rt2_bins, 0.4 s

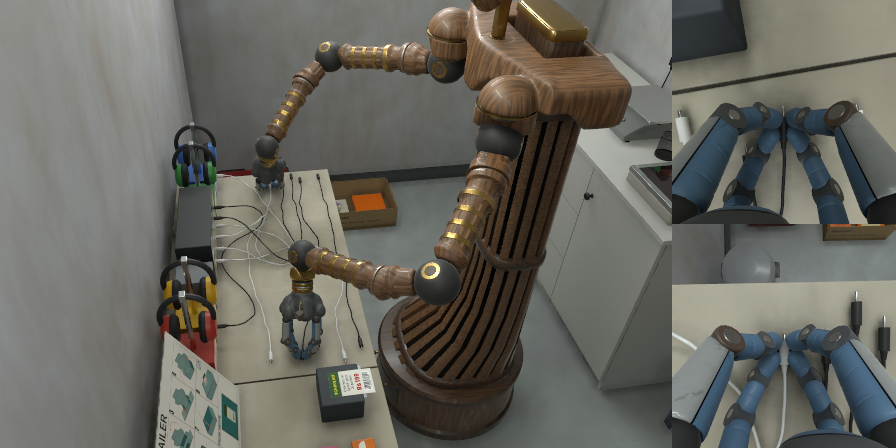R 686 -396 19, -1 -50 -87, -70 62 -35, 13, tips 0 -16 178, 18 0 178, 4 16 177, -16 -3 177. L 647 447 19, 8 49 -87, 80 49 35, 14, tips 0 17 178, 16 0 177, 3 -16 177, -15 3 177. Base. Camera 723 1539 1381, -12 -76 -63, -99 15 1

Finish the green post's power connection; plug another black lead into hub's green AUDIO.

0 128 129 137 128 128 123 239 128 128 128 128 128 128 128 128 128 128 128 128 129 127 137 129 128 124 236 128 128 128 128 128 128 128 128 128 128 128 128 128 128 128
